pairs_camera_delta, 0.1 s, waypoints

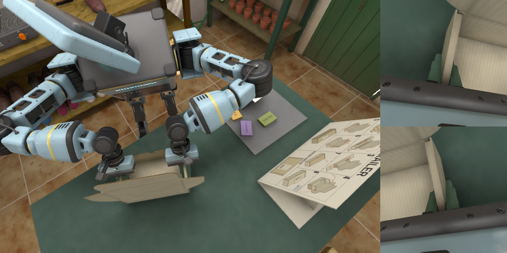R -240 223 711, 14 86 50, -99 17 -2, 10. L -14 183 717, 14 85 50, -99 17 -2, 10. Base. Camera 734, -7 -49 -87

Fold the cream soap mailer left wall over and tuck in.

R: position x=+3 y=+12 z=+18 rotation rx=-0.4 ry=+0.0 rz=-0.1 grip=-1 | L: position x=+1 y=+13 z=+20 rotation rx=+0.7 ry=-0.1 rz=+0.7 grip=-1 | base forward=+1 left=+0 turn_left=+0.0
